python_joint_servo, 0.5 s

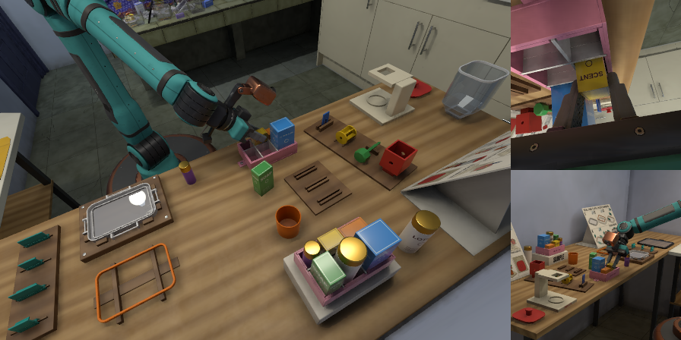R joints -25 -9 126 49 53 -91, 481 344 863, 1 67 -74, -100 2 0, 29. Camera 1004 114 1361, -61 24 -76, 46 88 -10
arm.servo_j([-0.436, -0.165, 2.199, 0.851, 0.930, -1.586])
arm.gripper.move(0.029)

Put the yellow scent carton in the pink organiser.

arm.servo_j([-0.435, -0.162, 2.198, 0.853, 0.935, -1.595])
arm.gripper.move(0.040)
